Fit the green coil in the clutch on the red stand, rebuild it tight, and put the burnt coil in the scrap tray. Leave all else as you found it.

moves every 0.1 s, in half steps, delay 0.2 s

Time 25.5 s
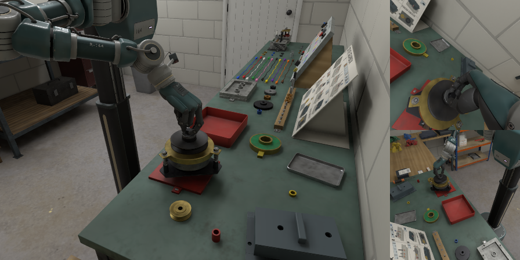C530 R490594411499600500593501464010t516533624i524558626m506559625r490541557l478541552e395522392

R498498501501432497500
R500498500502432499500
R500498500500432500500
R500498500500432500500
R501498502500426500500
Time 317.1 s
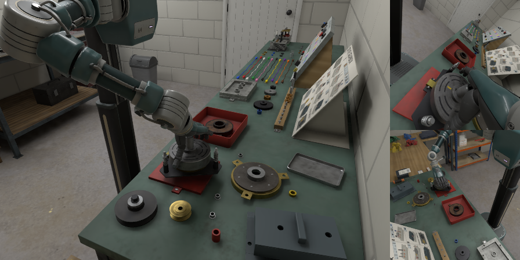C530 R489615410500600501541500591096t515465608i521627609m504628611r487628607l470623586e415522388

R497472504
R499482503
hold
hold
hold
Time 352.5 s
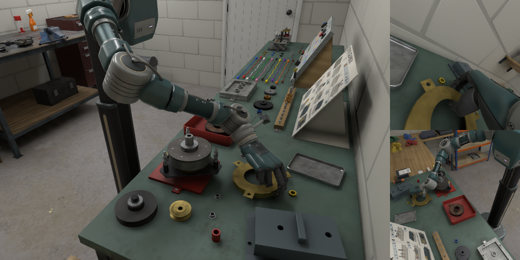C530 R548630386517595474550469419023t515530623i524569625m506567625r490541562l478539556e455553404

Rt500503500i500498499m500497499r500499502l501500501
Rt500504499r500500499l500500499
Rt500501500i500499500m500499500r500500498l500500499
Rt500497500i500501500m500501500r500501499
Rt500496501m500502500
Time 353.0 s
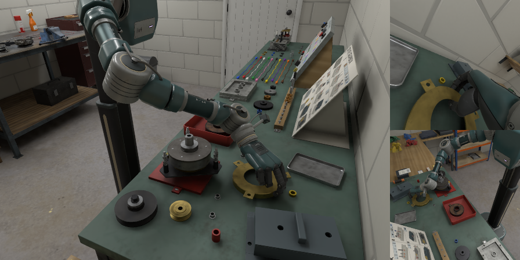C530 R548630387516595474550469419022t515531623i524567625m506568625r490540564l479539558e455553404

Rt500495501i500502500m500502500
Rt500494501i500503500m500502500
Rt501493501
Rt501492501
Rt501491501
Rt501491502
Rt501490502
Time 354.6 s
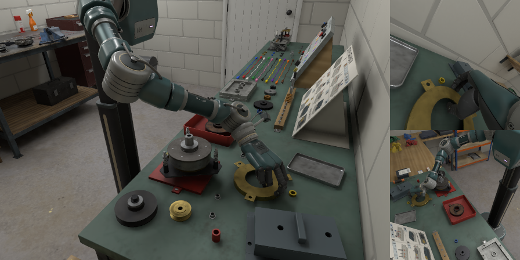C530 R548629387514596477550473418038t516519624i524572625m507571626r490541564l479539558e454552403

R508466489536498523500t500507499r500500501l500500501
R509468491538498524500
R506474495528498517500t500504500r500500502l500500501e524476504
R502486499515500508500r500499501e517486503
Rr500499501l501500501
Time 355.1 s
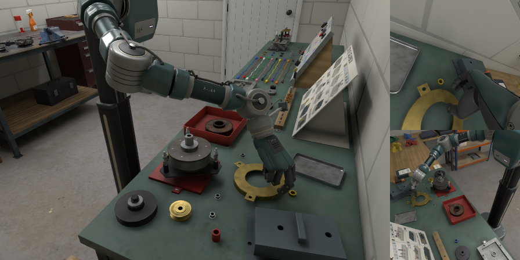C530 R549622385496600506553508416036t515521624i524572625m507572626r490541564l478539558e457545402

hold
hold
R499524503
R499550503
R498554505
R499534503
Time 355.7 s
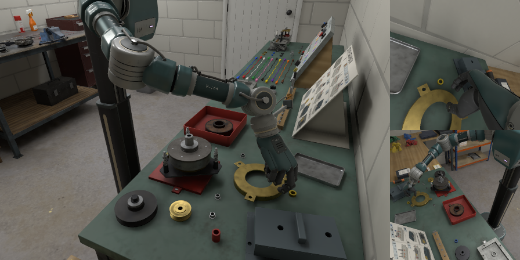C530 R549622385494599510553512416035t516522625i524572625m507572626r490540566l479539559e459544402

R499514503
hold
hold
Rt499503500i500498500m500497500
Rt500501500i500496500m500495500
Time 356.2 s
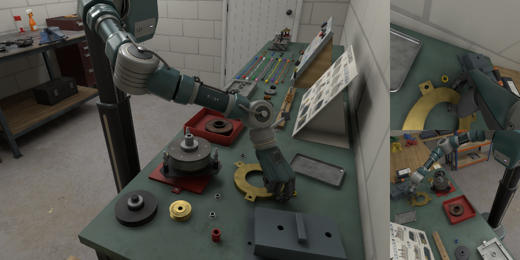C530 R549630385494599510553511416035t515522625i524571625m507572625r490540566l479539559e461548405

hold
Ri500496500m500495500
Ri500496500m500495500
Ri500496500m500498500
Ri500496500m500501500
Rt500503499i500501500m500499499
Rt501515497i499495499m499493498r500500499l500500499
Rt502527492i498489496m499487495r500500497l500500497
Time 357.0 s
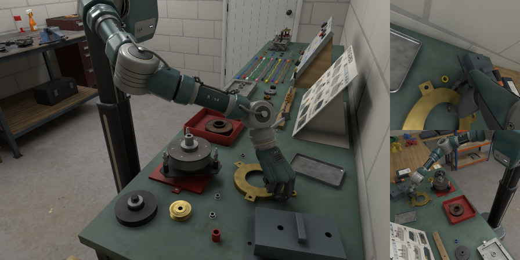C530 R549630385494599510553511416029t515522624i524566625m507566625r490540566l479539559e461548405

Rt504533488i498484494m499483493l501500497
R497496504t504532489i498485495r500500497
R497492504501500502500i498485495r500500497l501501497
R497482504
R499472503503500501500t504532488r500500497l500500498
R499460503503500501500r500501497l500500498
R499452503504500503500
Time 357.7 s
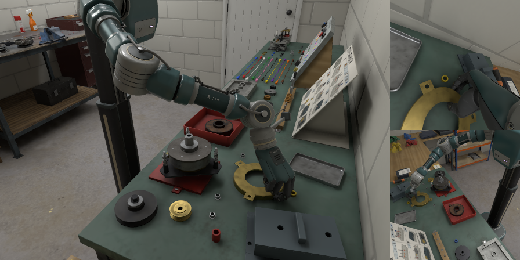C530 R549630385493599510553512416025t515524624i523564625m506564625r490540561l479540555e460547404

R499450503
R499458503t502533488r499501498l500501499
R499474503
Re504490500
Rr500501499l500501499
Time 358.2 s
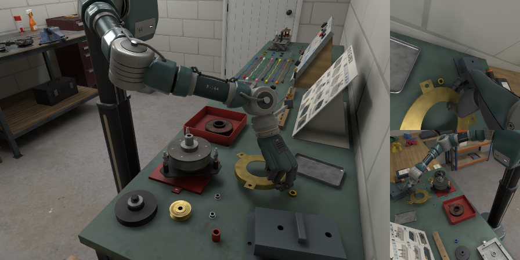C530 R549620385493599511553513416025t516524624i523565625m506564625r490541558l479540553e459543402

R499496503503500501500
hold
hold
hold
R497480504
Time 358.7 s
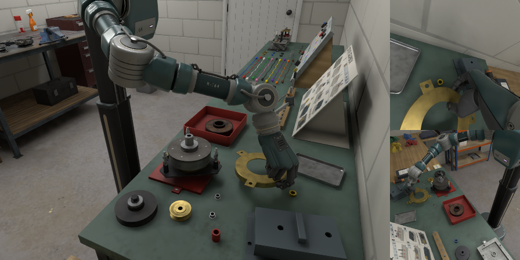C530 R549619385492599512553514416025t516524624i523564625m506564625r490542556l478541551e459542401

R497462504
R499438503
R499426503t501533488r500501499
R497420504503500501500
R494422505503498501500
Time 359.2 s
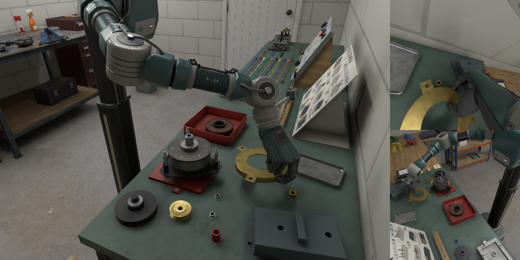C530 R549613385492599512553514416025t516524624i523564625m506564625r490542556l478541551e457540400

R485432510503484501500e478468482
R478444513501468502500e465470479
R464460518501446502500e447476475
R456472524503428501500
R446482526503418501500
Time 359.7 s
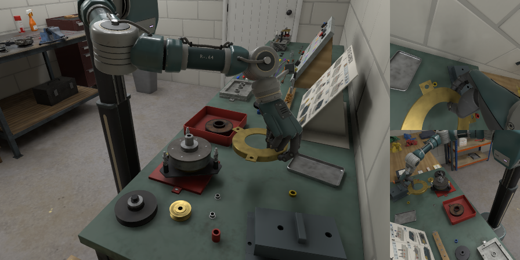C530 R547596386491599512561515422025t514524624i523564625m506564625r490543556l478541551e452532396

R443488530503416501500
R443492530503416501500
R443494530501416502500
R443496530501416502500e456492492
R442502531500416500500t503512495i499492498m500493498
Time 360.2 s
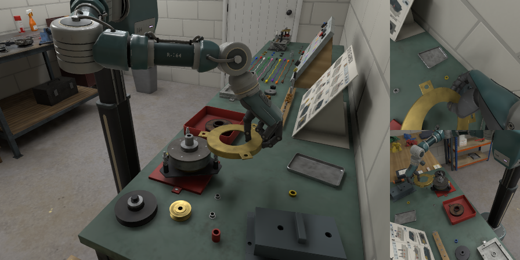C530 R534592392485599504596516477025t514524624i523564625m506564625r490543556l478541551e435530390

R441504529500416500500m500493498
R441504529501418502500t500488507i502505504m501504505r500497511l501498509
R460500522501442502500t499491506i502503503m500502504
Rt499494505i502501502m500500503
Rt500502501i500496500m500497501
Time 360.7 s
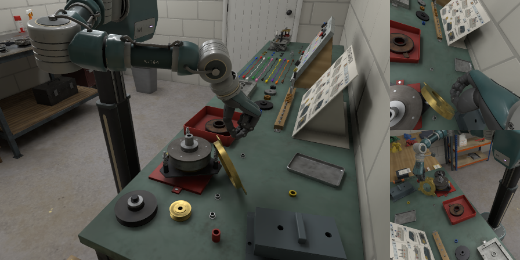C530 R520592398485599493587516546000t516545620i522555623m506552622r490542558l478541553e426529389

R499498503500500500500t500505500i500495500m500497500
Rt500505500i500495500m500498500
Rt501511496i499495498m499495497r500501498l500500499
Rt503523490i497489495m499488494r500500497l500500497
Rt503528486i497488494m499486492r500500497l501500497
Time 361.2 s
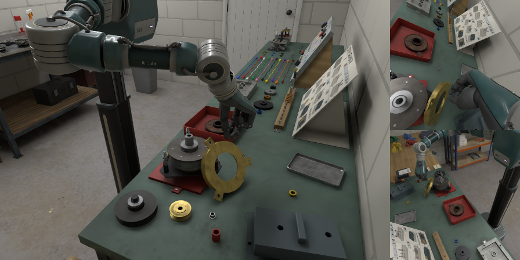C530 R518592399486599492581516556000t515541625i524553626m506552625r490540566l479539560e425529389

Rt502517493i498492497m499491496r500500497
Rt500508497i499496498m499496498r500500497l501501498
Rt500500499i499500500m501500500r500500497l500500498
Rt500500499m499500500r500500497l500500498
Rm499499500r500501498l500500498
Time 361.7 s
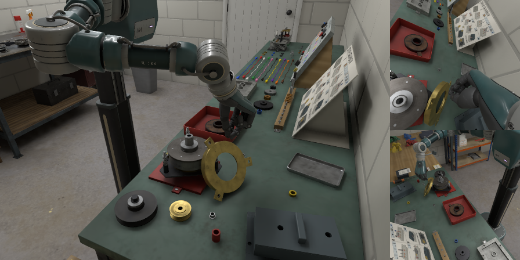C530 R518592399486599492581516556000t516545623i524552625m506549625r490540562l479540556e425529389

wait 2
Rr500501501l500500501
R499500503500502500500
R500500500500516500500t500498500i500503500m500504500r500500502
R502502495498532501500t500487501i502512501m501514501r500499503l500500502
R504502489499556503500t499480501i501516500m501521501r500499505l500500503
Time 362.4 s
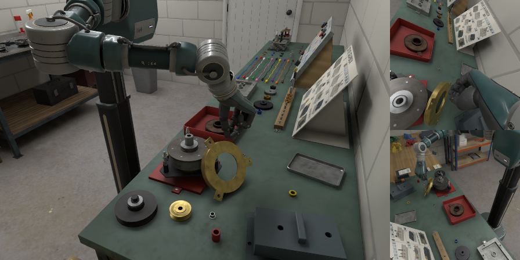C530 R518592399486599492582516556000t516543623i524552625m505550625r490541560l479540555e425529389

R506504486499574503500t499482501i500516500m501517500
R507504483501586502500
R507504483501588502500t500496500l500500501
R505504482500588504500m500501500
R505504484500588504500e513498500
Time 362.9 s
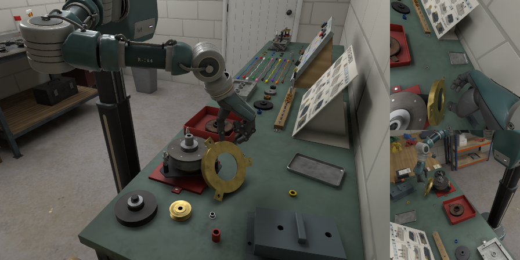C530 R519593396482598499598518510032t515523624i524571625m506571625r491540565l478540558e423529389

R505506484500588504500l501499501e521500501
R505508484499586503500e530504503
R505520487499572503500
R502530490501556502500
R500546496501532502500
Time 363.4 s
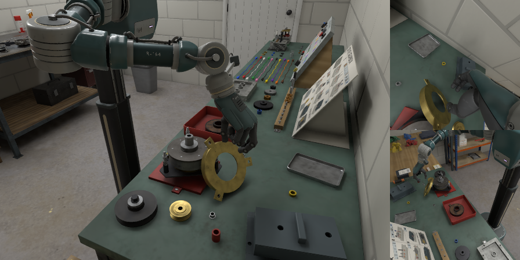C530 R521595391484598513578521441035t515522624i524572625m506571625r491540566l479539559e427529389

R499554498500514500500
R499554503
R499540503
R500522504
hold
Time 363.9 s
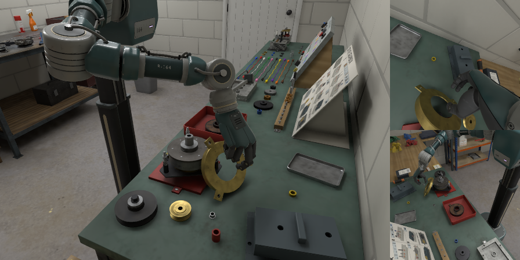C530 R521606389487598517559522422035t515522624i524572625m506571625r491540566l479539559e431534390

R497500504
hold
hold
hold
R501518502
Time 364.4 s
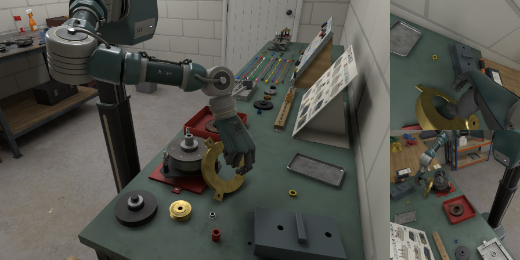C530 R521609390487598517559521422035t515522624i524572625m506571625r491540566l479539559e431535390

R501538502
R499552503
R499548503e512514505
R499544503
R501538502
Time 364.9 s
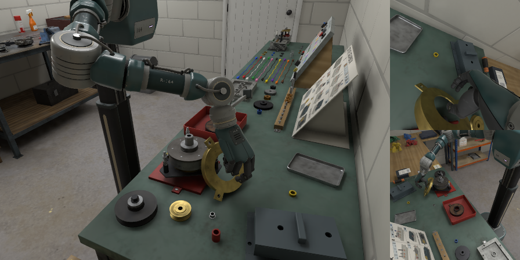C530 R521617389487598517559522422035t515522624i524572625m506571625r491540566l479539559e433538391

R499534503
R499528503
R499524503
R499522503
R497514504
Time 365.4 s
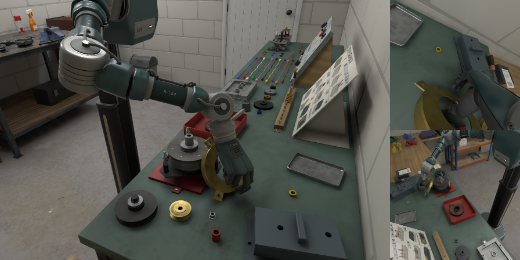C530 R521626389487598517559521423035t515522624i524572625m506571625r491540566l479539559e435541393

R499504503
hold
Rt500503500i500497500m500497500
Rt500505500i500495500m500495500
Rt500505500i500495500m500495500
Rt500505500i500495500m500495500
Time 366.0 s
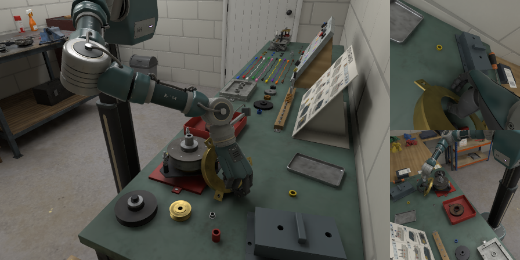C530 R521629389487598517559521422032t515523624i524571625m506570625r491540566l479539559e436542393

Rt500504500i500495500m500495500
Rt500504500i500495500m500495500
Rt500504500i500494500m500495500
Rt500504500i500494500m500500499
Rt500504500i499494500
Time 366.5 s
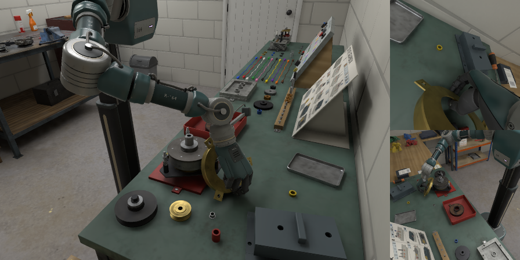C530 R521628389487598517559521422017t515530624i524563626m506563626r491540566l479539559e436542393

Rt500503499i499498499m500498499
Rt501508497i499496498m500494499r499500499l500500499
Rt502513496i499493497m500492498r500500497l500500497
Rt502513496m500493498
Ri498493498r500500497l501500497
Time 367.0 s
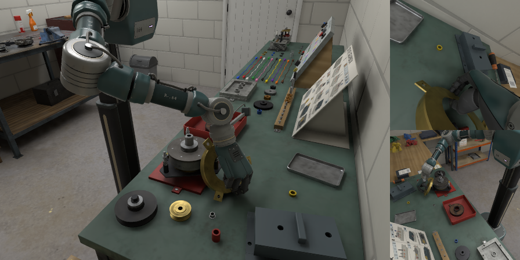C530 R521628389487598517559521422012t515533624i524560625m506560625r490540565l479539559e436542393

Rt501509497i498493498m499493497r500500497l501501498
Rm499492496l501501498
Rt500507498r500500497l500500498
hold
Rr500501497l500500498
hold
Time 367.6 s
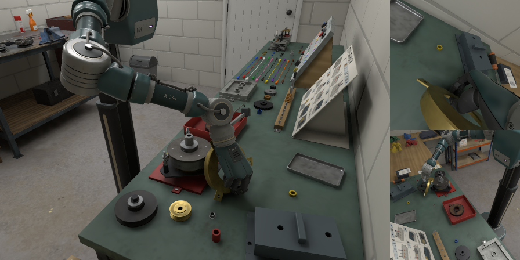C530 R521629389487598517560521422006t515537623i523557625m506559625r491540560l479540554e436543393

R501494502
Ri500496498r499501499l500501499
hold
hold
R504494500500502500500t500509497i499495499m500492496r500501499l500501499
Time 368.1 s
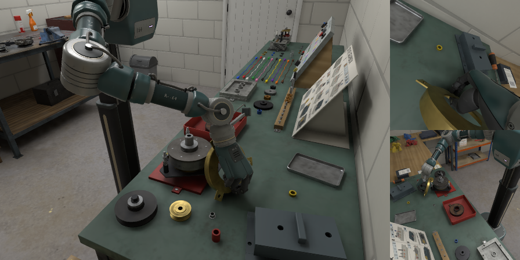C530 R521629389487598517559521422006t515537623i523557625m506559625r490541557l479540552e436542393

R513492496497504499500t500510497
R523492493496506497500m500491495r500501499
R530492490496508497500
R532490489496508497500
R533490490494510496500
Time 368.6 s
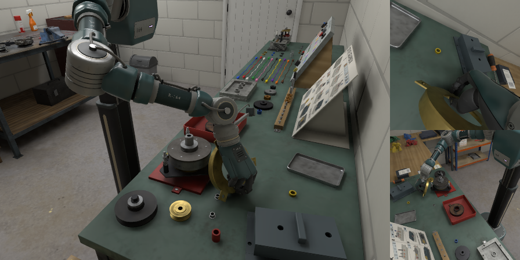C530 R525628388489598516557519420005t515537623i523556625m507559625r490542556l478542551e438543394

R530488494491512495500
R530490498488516495500
R531492500481522494500e537508516
R529498504478526491500e543512519
R529498506475528490500
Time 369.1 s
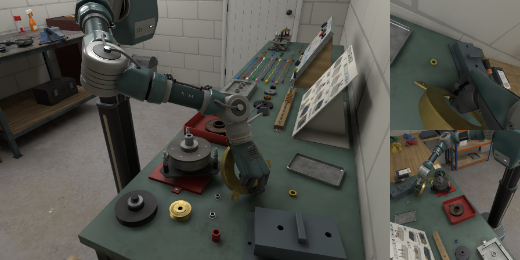C530 R533626385494599509549511413005t515537623i523556625m507559625r490542556l478542551e444545396

R528498506475528490500i499496498m499490494r500501500
R526498507473524491500
R522498509472522489500
R515500508472516489500
R508502507471510492500
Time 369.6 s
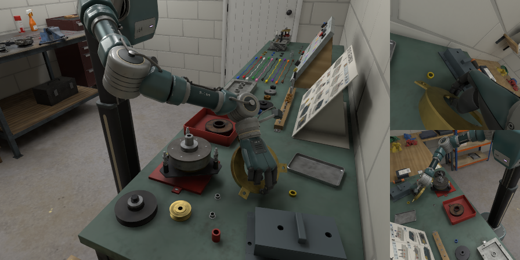C530 R541627385502599488528488405005t515537623i523556624m507559625r490543556l478542551e455549402

R501504506470504493500
R500504509468502493500
R497506508468500493500i500497499
R497504508470500493500
R496504506475500494500e516514519
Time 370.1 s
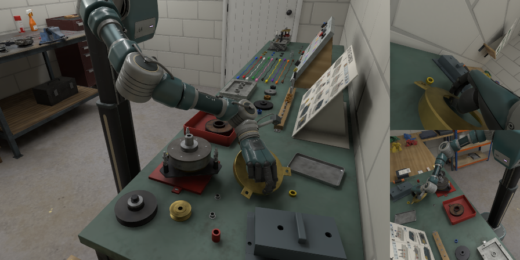C530 R543628385508592462520461410006t515537623i523556624m507558625r490543556l478542551e461554408

R498502505482500495500
R500498504490500498500
R497498504497500499500
hold
Ri499498499m499490494
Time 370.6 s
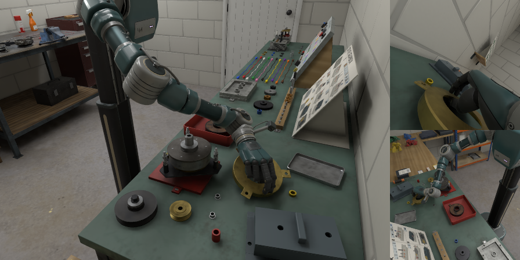C530 R543629385512584447518445418006t515536623i524556624m507558624r490543556l478542551e464558412

hold
hold
hold
R499498503
hold
hold
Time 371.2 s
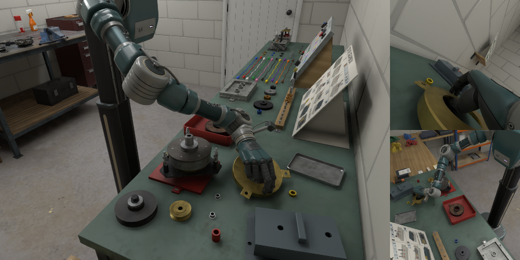C530 R543629385512584447518445418006t515536623i523556624m507558624r490543556l478542551e464558412

R498500505t500508497i500499500m499492496
R499500507t500503499m500497499
R498500510t500499500i500501500m500501500
R498500510t500501500
R496500511t500502499i500502500m500502500
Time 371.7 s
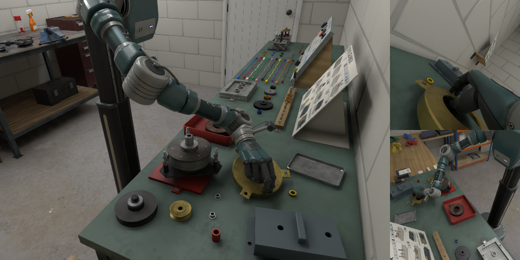C530 R543629386512584447518445418008t515534624i523557624m506558624r490543556l478542551e464558413

R495498513t500501500i500501500m500501500
R495498513t500500499i500501500
R497498512t500499499i500501499m500501499
R497500512t500497500i500504500m500503500r500498503l500499503
R497500512t500496500i500505500m500503500r500499503
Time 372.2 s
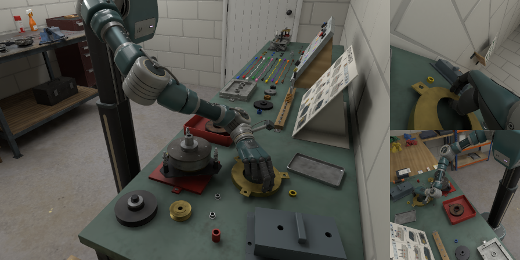C530 R542629388512584447518445418015t515531624i524561625m507563625r490543556l478542551e464558413

R496498511t500495501i500506501m500503500r500498506l501498506
R497498508t500494501i500503501m499502500
Rt500494501m499500500l500500503
Rt500494501i500499500r500500502l500500502
R499500503t500494501m500499500r500500502l500500502
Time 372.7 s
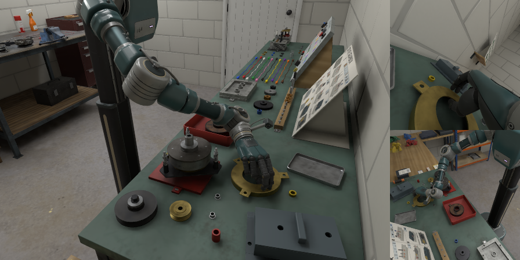C530 R542629390512584447518446418022t515530623i524567625m507567625r490541562l479539556e464559413

Rt500493502r500500502
Rr500500502
R499496503503500501500
R499486503511500504500t500492501
R500472500521496506500t500486501i500505500m500505500
R500460500529490508500t500490500
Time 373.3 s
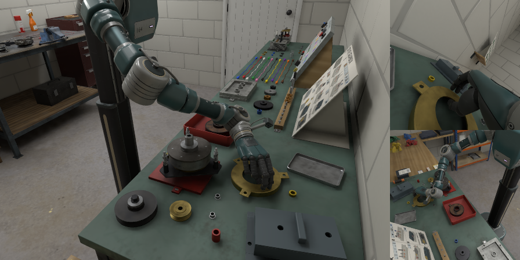C530 R542628390512585448518447417024t515528624i524567625m506566625r490541565l478540559e464558413

R500458504531474514500t500499499e465448451
R502464513528456517500t500504499e455446449
R503474521525436519500e449444449
R504482527521422521500
R505486529521412521500
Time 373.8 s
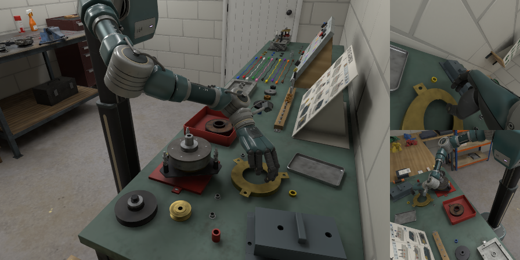C530 R543621392510595472542470414036t515520624i524571625m506571625r490541566l478540559e456549403

R506490530521408521500
R507492528518414518500e481450480
R509492527512424516500e506450490
R508494525509434513500e519454497
R507496523505438511500e526460503
